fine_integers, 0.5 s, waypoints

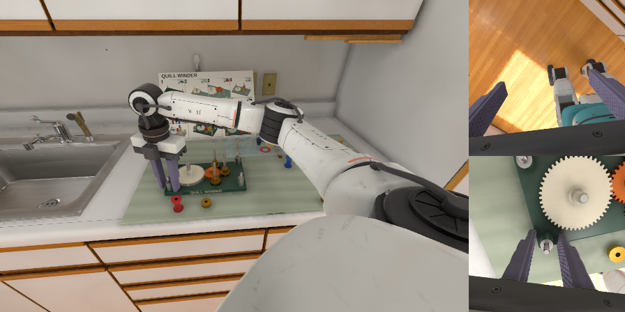R 540 -277 46, 0 0 -100, -93 -37 0, 34. L 319 192 244, 0 0 -100, 0 -100 0, 128. Base. Head -51 35. Camera 125 -69 446, 51 -64 -57, -78 -62 0
54001,-27720,4605,-26007,17567,-12,3393,31900,19205,24389,31404,6,-12,12800,0,0,0,-8968,6096

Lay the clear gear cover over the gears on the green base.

54310,-31896,12012,-27164,16426,-1046,3393,31950,19249,24386,31406,5,7,12800,29,-13,-1,-8965,6096
